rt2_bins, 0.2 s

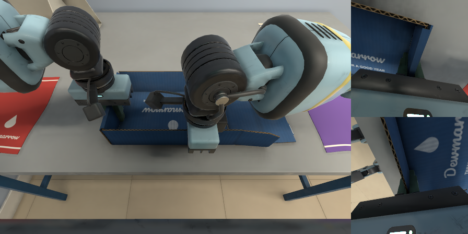R 392 -46 15, 1 0 -100, 100 0 1, 2. L 465 151 18, 1 0 -100, 0 100 0, 10. Base. Head 0 56. Camera 229 -1 364, 56 0 -83, 0 -100 0

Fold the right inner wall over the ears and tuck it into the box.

0 128 128 128 128 128 128 255 128 128 127 128 128 128 238 128 128 128 128 128
